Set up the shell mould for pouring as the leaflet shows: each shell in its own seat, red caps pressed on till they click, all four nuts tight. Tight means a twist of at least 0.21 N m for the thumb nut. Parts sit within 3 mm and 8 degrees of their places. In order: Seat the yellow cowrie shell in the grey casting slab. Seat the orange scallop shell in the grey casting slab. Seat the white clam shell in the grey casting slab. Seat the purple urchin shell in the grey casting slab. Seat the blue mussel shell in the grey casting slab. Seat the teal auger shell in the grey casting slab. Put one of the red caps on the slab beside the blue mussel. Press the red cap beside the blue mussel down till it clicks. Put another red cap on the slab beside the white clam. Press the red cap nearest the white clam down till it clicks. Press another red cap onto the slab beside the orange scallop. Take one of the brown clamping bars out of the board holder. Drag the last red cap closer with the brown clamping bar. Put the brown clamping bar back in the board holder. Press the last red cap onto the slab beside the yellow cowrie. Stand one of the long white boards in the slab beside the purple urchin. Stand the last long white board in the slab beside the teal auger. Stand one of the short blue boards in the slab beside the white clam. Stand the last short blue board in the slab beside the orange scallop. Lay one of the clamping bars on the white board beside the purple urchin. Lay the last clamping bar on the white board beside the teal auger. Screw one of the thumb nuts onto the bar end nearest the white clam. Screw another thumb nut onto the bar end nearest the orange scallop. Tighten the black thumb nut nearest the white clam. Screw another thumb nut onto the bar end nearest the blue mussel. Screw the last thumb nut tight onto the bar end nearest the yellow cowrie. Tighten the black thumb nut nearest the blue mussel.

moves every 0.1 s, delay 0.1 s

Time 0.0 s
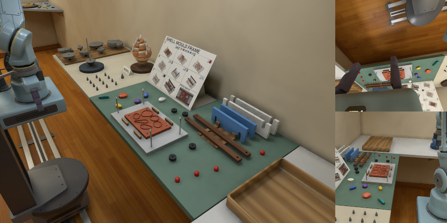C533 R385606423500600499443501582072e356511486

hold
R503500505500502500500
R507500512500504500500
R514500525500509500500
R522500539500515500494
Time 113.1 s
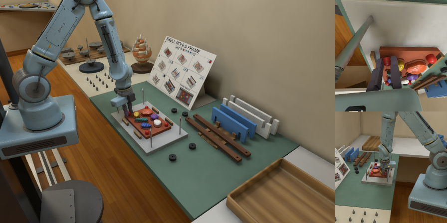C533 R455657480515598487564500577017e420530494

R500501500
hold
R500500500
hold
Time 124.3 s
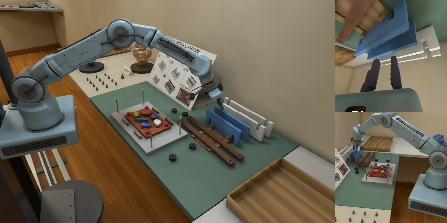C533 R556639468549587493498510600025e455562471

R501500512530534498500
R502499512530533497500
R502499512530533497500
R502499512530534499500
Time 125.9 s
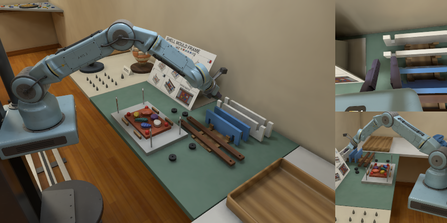C533 R558639488561568541561493421025e456562465

R501506502505504501500
hold
R500499500500500500500
hold
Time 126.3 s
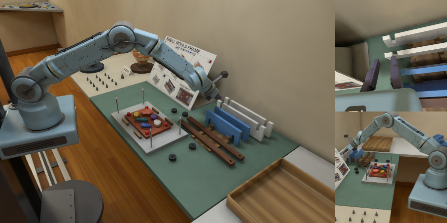C533 R558641489562567542556500417025e457564464

hold
R501510499
R503519499500501500500
R507521502
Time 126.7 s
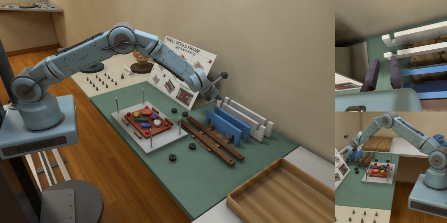C533 R559643488562567541556500417025e457564464

R509517505
R509512505
R507508504
R504504503
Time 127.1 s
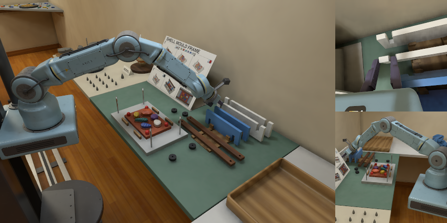C533 R562650490562567541555500417025e460572465

hold
hold
R500500499500500500475
hold
hold
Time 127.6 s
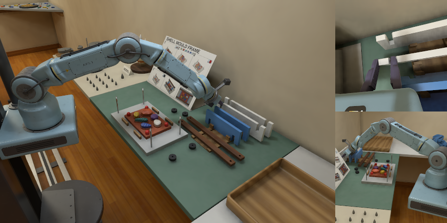C533 R563651491562567541555500417025e461574466

hold
hold
hold
R500493500
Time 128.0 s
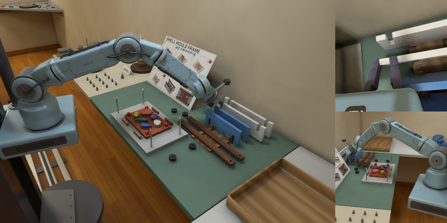C533 R563651491562567541555500417021e461574466

R500486500
R500478500
R500474500
R500469500499500499500
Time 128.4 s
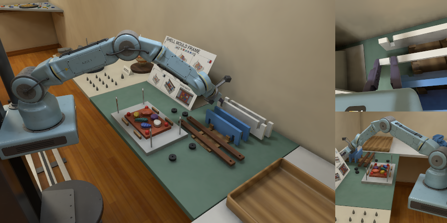C533 R563646491562567541555501417021e460571467

R499466500
R495459501499500500500
R489454501
R473456505
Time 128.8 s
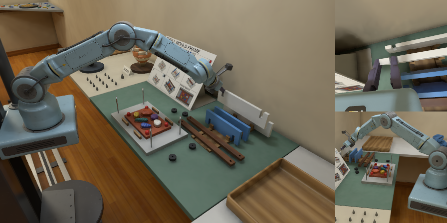C533 R562631491562567541555500416021e456562469

R457466507499499499500
R445479509
R441492509499499500500
R441499509499498500500
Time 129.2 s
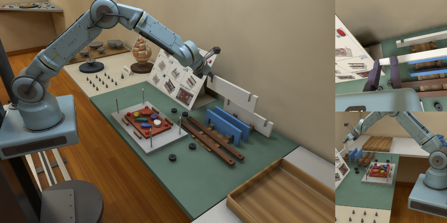C533 R545615493563566541555499417021e442541468

R442500508
R440502508499499500500e466472505
R437502509499499500500e462474518
R436501510e461476517
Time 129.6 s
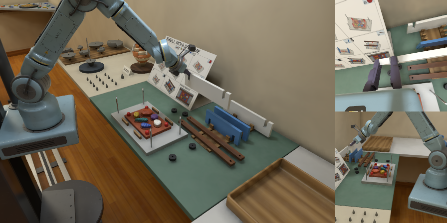C533 R520615496562567541556499417021e427527465

R436501508499499500500
R437505508
R437510508499499499500
R447520507
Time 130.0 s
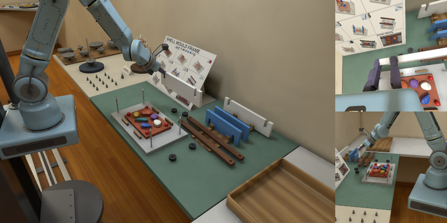C533 R492616500561567542557499418021e410517472

R461531505
R477541503
R491542501
R498535500
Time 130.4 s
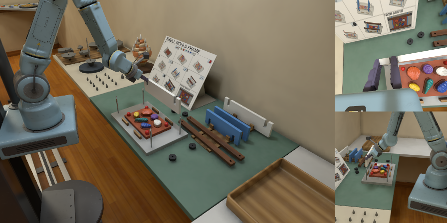C533 R474628503562566542558498419021e410519480

R500524500
R500512500
hold
hold
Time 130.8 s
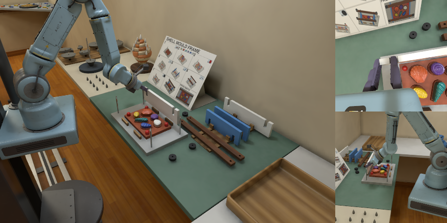C533 R474639503562567542558498419021e419527487

R499500500500500500500
R500502499501500501500
R500505499501501502500
R500507499
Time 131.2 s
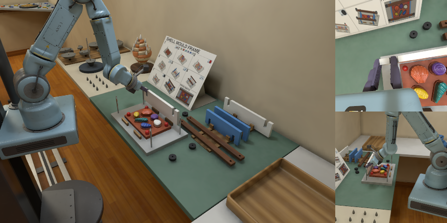C533 R474640502561567543558499419021e420527487

R500509499
R500508499
R500507500
R500505500
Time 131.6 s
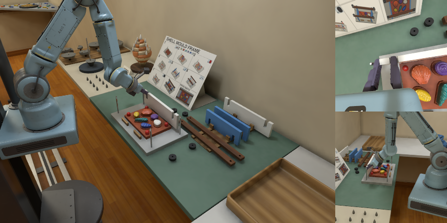C533 R474643502561567542557500418021e423530488

R500503500
R499502499
R499502499
R499502499
